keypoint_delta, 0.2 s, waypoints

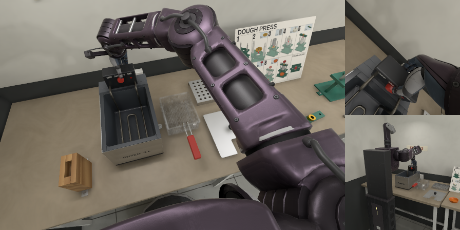R -207 451 483, 2 99 -14, -34 14 93, 42, tips 12 10 104, 18 66 105, 3 65 105, -10 64 102, -23 74 92. Base. Head -16 58. Camera 674, 0 85 53, 100 0 0

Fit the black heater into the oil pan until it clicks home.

R500495501495503514505498486t504542485i499478494m500489497r501495499l500500500 B500500500
